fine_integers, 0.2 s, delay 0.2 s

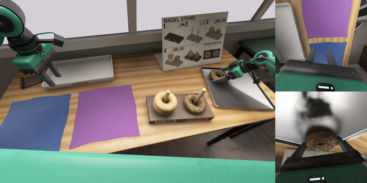R 660 -470 24, 34 42 -84, -79 62 0, 110. L 421 328 214, -1 -1 -100, -100 1 1, 38. Base. Camera 129 3 538, 60 3 -80, 4 -100 0
65962,-46960,2385,-11397,23440,3296,11000,42093,32756,21427,22046,-22196,0,3762,0,0,0

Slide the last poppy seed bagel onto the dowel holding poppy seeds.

66032,-46925,2345,-11400,23445,3303,10204,42112,32768,21416,22045,-22195,-1,3762,-7,-7,-2
